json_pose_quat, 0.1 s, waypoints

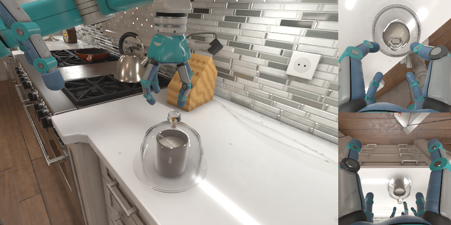R 353 38 1226, 0 0 -100, 0 100 0, 126, tips 0 -73 123, 72 0 123, 0 72 123, -72 0 123. L 518 266 1124, 2 3 -100, 68 -74 -1, 70, tips 0 42 123, 41 0 123, 0 -41 123, -41 0 123. Camera 545 -127 1287, -5 88 -46, 100 8 5
{"right": {"position": [0.353, 0.038, 1.226], "rotation": [0.001, 0.000, -1.000, 0.000], "gripper": 0.126, "thumb": [0.000, -0.073, 0.123], "index": [0.072, 0.000, 0.123], "middle": [0.000, 0.072, 0.123], "ring": [-0.072, 0.000, 0.123]}, "left": {"position": [0.518, 0.266, 1.124], "rotation": [0.010, -0.932, -0.362, -0.014], "gripper": 0.070, "thumb": [0.000, 0.042, 0.123], "index": [0.041, 0.000, 0.123], "middle": [0.000, -0.041, 0.123], "ring": [-0.041, 0.000, 0.123]}}

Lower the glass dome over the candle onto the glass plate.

{"left": {"position": [0.499, 0.268, 1.144], "rotation": [0.012, -0.932, -0.363, -0.014], "gripper": 0.073, "thumb": [0.000, 0.046, 0.123], "index": [0.045, 0.000, 0.123], "middle": [0.000, -0.045, 0.123], "ring": [-0.045, 0.000, 0.123]}}
